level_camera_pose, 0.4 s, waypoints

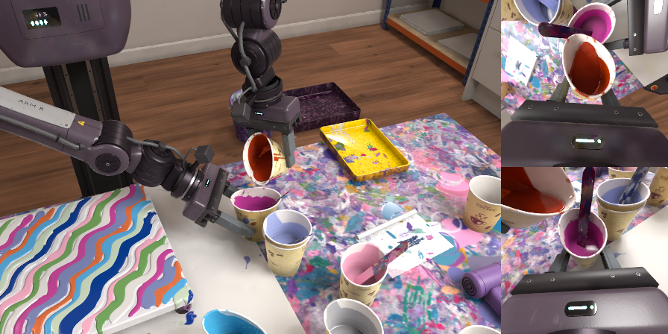R 1 633 609, 84 53 -14, -16 0 -99, 57. L 46 548 686, 17 98 -9, -85 19 49, 55. Camera 669, 0 64 77, 100 0 0
R500658402584553486484500401057 L512637421517598491415519549055

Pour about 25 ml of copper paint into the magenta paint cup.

R500658402584553486484500401052 L512637421517598491415519549050
